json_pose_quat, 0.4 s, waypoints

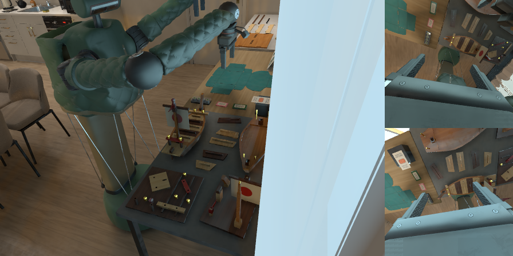R 698 82 434, -2 4 -100, -3 -100 -4, 110. L 523 198 622, 0 0 -100, 14 -99 0, 110. Camera 1043 -1044 907, -36 73 -58, 92 39 -8
{"right": {"position": [0.698, 0.082, 0.434], "rotation": [0.019, -1.000, 0.013, 0.009], "gripper": 0.110}, "left": {"position": [0.523, 0.198, 0.622], "rotation": [0.001, -0.998, -0.069, 0.001], "gripper": 0.110}}

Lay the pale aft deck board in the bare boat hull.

{"right": {"position": [0.697, 0.088, 0.430], "rotation": [-0.001, -1.000, 0.016, 0.003]}, "left": {"position": [0.523, 0.198, 0.623]}}
